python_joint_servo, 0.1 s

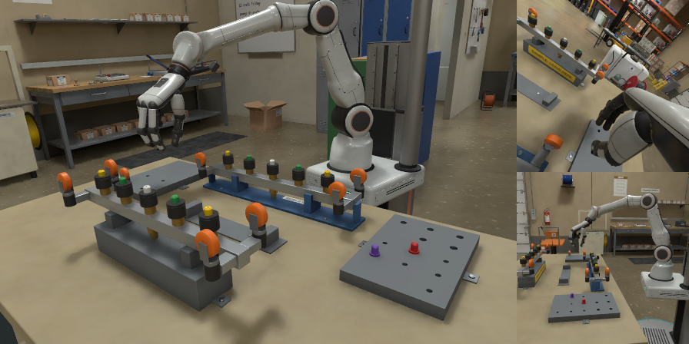R joints 22 15 90 17 53 -64, 690 -151 148, 3 2 -100, 98 21 4, 32, tips 21 39 177, 34 92 178, 9 93 177, -14 57 94, -31 56 85. Torso joints 403. Base. Camera 1085 815 402, -56 -76 -33, -79 61 -5
arm.servo_j([0.392, 0.260, 1.579, 0.294, 0.925, -1.124])
arm.gripper.move(0.032)
arm.move_thumb(0.021, 0.039, 0.177)
arm.move_index(0.034, 0.092, 0.178)
arm.move_middle(0.009, 0.093, 0.177)
arm.move_ring(-0.014, 0.057, 0.094)
arm.move_little(-0.031, 0.056, 0.085)
torso.move(0.403)
base.move(0.000, 0.000, 0.000)

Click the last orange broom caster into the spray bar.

arm.servo_j([0.432, 0.394, 1.420, 0.302, 0.960, -1.172])
arm.move_little(-0.030, 0.056, 0.085)
